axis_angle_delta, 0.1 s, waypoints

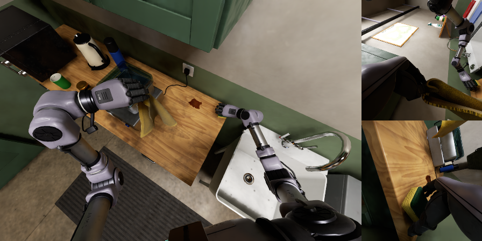R 520 -403 928, 52 -17 -84, 39 92 5, 88, tips 15 -5 125, 25 98 125, 5 98 125, -15 99 122, -38 93 108. L 476 52 1358, 44 -66 -61, 36 75 -55, 0, tips 14 -43 122, 21 -56 126, 5 -55 126, -11 -47 122, -28 -49 110. Base. Camera 216 -14 1712, 37 -9 -92, -24 -97 0

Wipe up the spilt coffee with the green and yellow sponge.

right position: 0.0 0.0 0.0; gripper: 8.8; thumb: 0.0 0.0 0.0; index: 0.0 0.1 0.0; middle: 0.0 0.0 0.0; ring: 0.0 0.0 0.0; little: 0.0 0.3 -0.2
left position: 0.0 0.0 0.0; rotation: -0.62 -0.69 0.38 0.2; thumb: 0.8 -4.0 -2.7; index: -0.2 2.8 -1.6; middle: 0.0 1.7 -0.8; ring: 0.0 0.0 0.0; little: 0.0 0.0 0.0
base: 0.0 0.0 0.0
